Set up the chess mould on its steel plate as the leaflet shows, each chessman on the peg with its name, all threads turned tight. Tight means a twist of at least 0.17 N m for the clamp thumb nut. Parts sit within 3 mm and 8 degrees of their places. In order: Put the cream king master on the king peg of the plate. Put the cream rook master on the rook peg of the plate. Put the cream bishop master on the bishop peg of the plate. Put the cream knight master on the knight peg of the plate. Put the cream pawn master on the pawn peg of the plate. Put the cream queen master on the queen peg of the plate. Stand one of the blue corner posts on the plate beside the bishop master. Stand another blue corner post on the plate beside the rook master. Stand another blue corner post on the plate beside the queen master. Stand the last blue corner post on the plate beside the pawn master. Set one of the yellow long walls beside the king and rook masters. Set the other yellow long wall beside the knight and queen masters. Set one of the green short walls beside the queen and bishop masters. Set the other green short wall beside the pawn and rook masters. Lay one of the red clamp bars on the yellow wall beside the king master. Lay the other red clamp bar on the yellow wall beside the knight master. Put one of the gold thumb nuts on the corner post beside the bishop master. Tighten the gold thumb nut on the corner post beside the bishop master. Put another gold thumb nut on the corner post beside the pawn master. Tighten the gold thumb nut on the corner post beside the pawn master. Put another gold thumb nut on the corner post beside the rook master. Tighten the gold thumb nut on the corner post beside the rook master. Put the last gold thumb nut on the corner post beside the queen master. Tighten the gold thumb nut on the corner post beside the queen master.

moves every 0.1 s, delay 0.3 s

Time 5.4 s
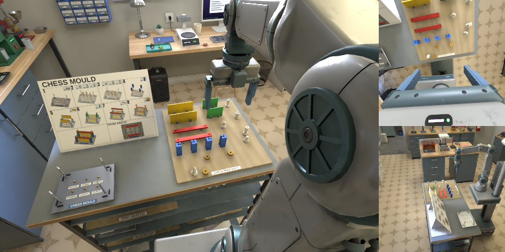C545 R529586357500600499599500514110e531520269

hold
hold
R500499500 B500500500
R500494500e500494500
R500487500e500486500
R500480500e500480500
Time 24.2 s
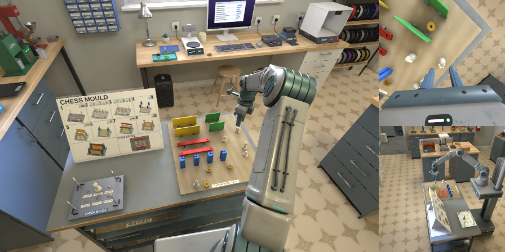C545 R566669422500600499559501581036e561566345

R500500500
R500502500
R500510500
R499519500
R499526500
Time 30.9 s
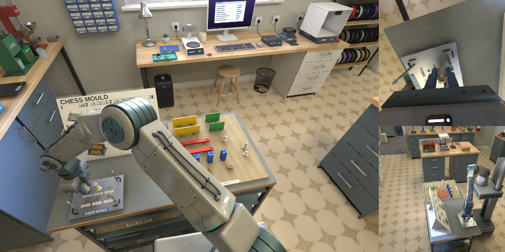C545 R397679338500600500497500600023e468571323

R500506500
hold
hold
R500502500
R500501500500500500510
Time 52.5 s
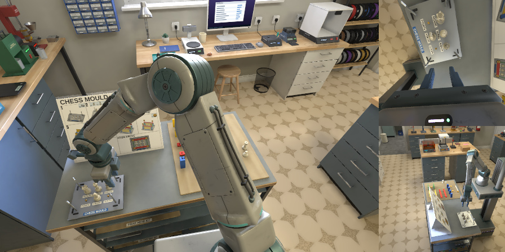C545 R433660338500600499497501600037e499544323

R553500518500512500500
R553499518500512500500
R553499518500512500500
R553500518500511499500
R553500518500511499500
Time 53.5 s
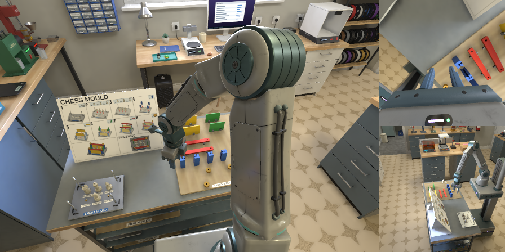C545 R490660357500600500540500592037e529533316

R553500518500511499500e524502501
R553500517500511500500
R553500517500512500500
R553500518500512499500
R553500518500512499500
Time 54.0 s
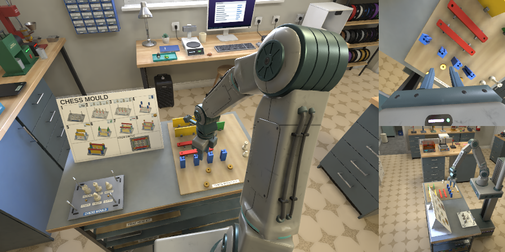C545 R518660366500600499559501581037e542533316

R552500518500511500500
R553500517500512500500
R552501517500512500500
R546507515500510499500
R536514512500508499500
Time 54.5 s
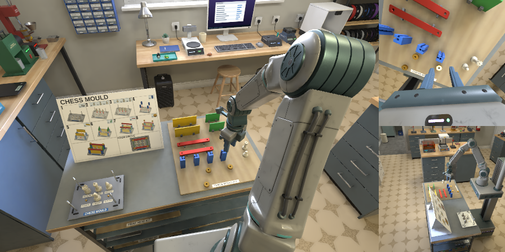C545 R550660377499600499576501565037e555537318

R521518507
R508517503
R501511500501500500500
R499504500
hold
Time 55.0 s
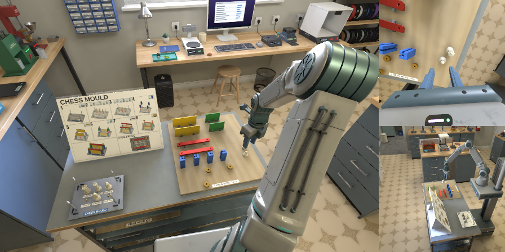C545 R568665383500600499585501553037e562543322

hold
hold
R499511500
R499524500
R499533500
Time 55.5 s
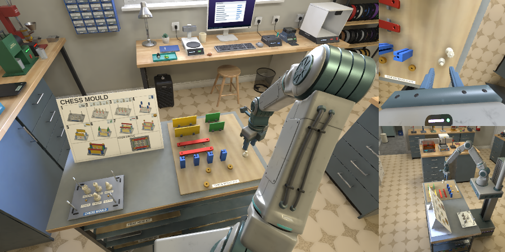C545 R568668383500600499585501553037e563544324

R500533500
R500526500
R500517500
R500509500
hold
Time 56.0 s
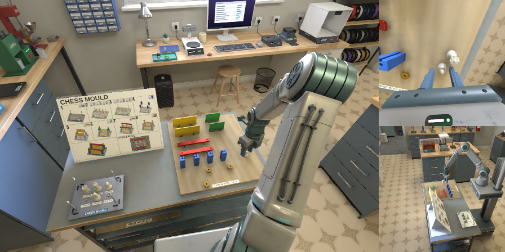C545 R568682383500600499585501553037e565552332

hold
hold
R500499499500500500463
hold
R500500500
hold
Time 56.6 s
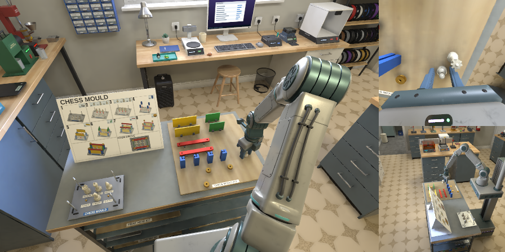C545 R568685383500600499585501553037e565553333

R500494500
R500484500
R497471499
R492459497
R481457494500499500500
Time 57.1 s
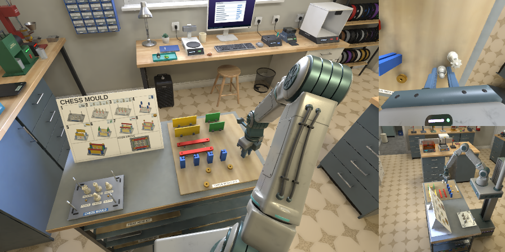C545 R568681383500600500585500553023e565551331

R466467489500498500500e482477478
R455481486499498500500
R450492484499497500500
R448498483500497500500
R448500483500497501500
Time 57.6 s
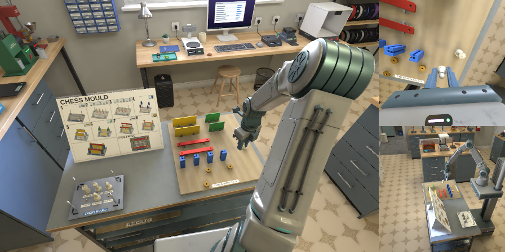C545 R557664380500600500584500555023e559541322

R448500483500497501500
R449500483500497500500
R448500483500497500500
R448500483499497500500
R448500484500497501500
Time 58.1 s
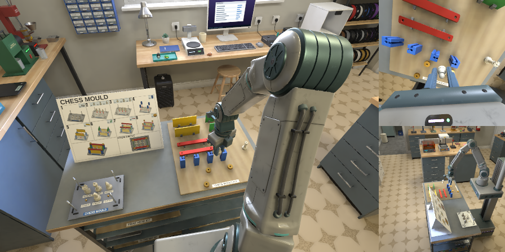C545 R530663370500600500581500559023e545535318

R448500483500497501500
R448500482500496500500
R448500483500496500500
R448500484500497500500
R448500483500497501500
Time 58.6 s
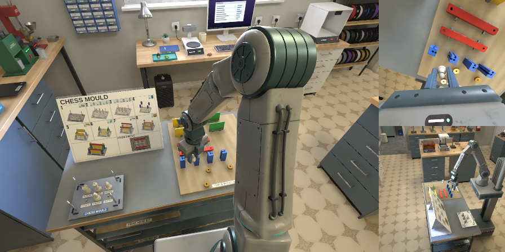C545 R499663360501600500577500564023e528534317

R448500483500497501500
R448500483500497500500
R449500483499497500500e475507503
R448500483500497500500e476508503
R449500483500497500500e474509502
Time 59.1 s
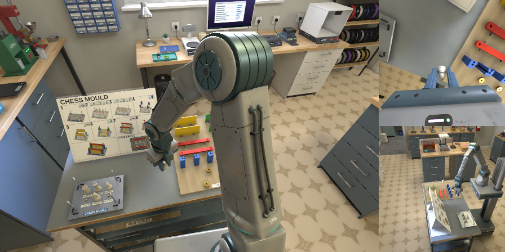C545 R471663352501600500573500569023e514536317

R448499482500497501500
R448499483500497501500
R449500483500497500500
R449500483500497500500
R448500483500497500500
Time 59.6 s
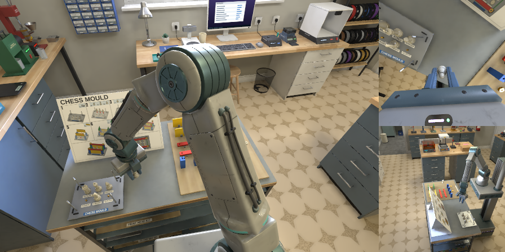C545 R443663342501600500569500573023e499541318

R448500483500496501500
R449500483500496501500
R451504483500497500500
R454511484500498500500
R464520488500498500500
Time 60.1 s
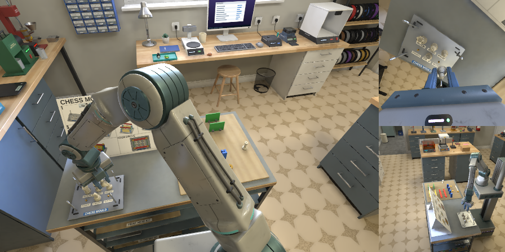C545 R416663333501600500564500577023e482550317

R478529494
R491530498500499501500
R498524499
R500514500
hold
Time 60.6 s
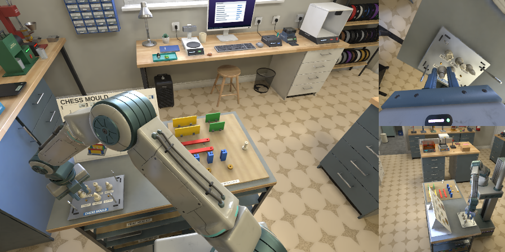C545 R400675328501600499562500579023e469563316

hold
hold
hold
R501504499
R501508498
R501509499
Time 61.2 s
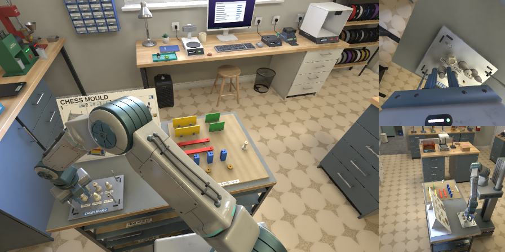C545 R399678328501600499562500579023e467565317

R500507500
R500507500
R501507500
R501504500
hold
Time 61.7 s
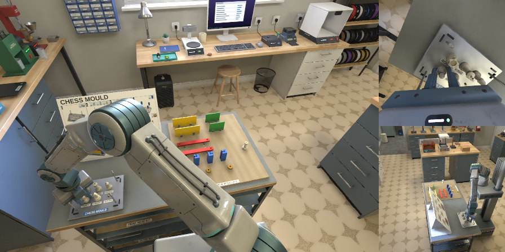C545 R399682328501600499562500579023e466567317

R501502500500500500500
hold
hold
R501501500
R501500500500500500510
R501500500500500500507
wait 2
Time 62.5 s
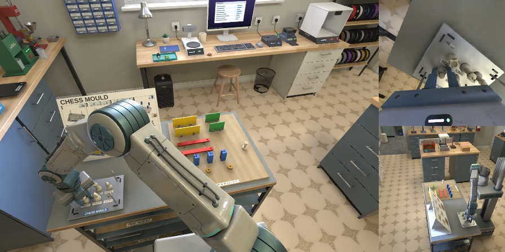C545 R400683328501600500562500579034e466567317

R500498500
R500487500
R501475500
R507463502
R515460505500500500506e524474501
